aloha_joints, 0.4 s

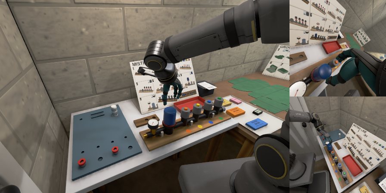R joints 3 0 50 113 -37 78 112, 358 174 1009, 0 1 -100, 61 -79 -1, 62, tips 13 2 104, 20 76 105, 5 77 105. Torso joints 505. Camera -81 320 1283, 86 -8 -50, -11 -99 -3
[0.045, 0.006, 0.880, 1.966, -0.648, 1.353, 1.956, 0.77, 0.013, 0.002, 0.104, 0.020, 0.076, 0.105, 0.005, 0.077, 0.105, 0.505]

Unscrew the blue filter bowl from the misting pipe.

[-0.099, 0.400, 0.797, 1.677, -0.598, 1.772, 2.682, 0.77, 0.013, 0.002, 0.104, 0.020, 0.076, 0.105, 0.005, 0.077, 0.105, 0.505]
